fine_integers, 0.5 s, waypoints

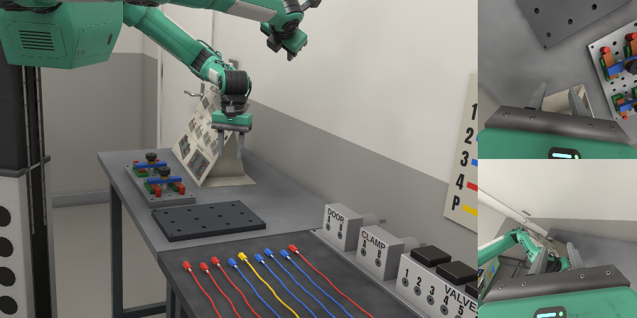R 630 41 449, -3 88 -48, 83 -25 -51, 40. L 492 125 134, 0 0 -100, -100 8 0, 46. Base. Camera 727 -1286 549, -14 95 -29, 98 16 6
62964,4066,44905,-18661,-10106,-5557,3973,49164,12500,13427,-21331,23059,-1,4601,0,0,0

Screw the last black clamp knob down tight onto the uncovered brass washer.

done
